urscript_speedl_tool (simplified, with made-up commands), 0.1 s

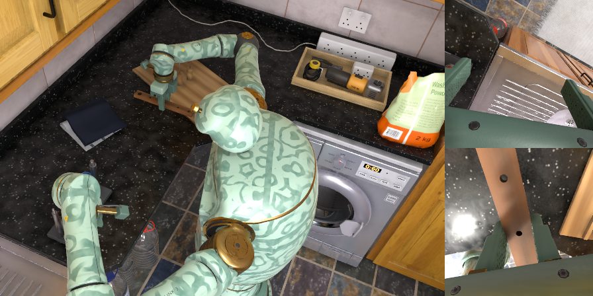R -110 1103 1177, 1 100 0, 39 -1 92, 29. L -227 960 526, 0 100 0, -13 0 -99, 110. Base. Camera 1256, 7 75 66, 100 -9 0

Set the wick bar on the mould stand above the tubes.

right: speedl(in_tool([0.000, -0.023, -0.007, 0.00, -0.02, 0.10]), a=5)
right: rq_move(210)
left: speedl(in_tool([0.000, 0.000, 0.000, 0.00, 0.00, 0.00]), a=5)
left: rq_move(0)
set_base([0.000, 0.000, 0.00])
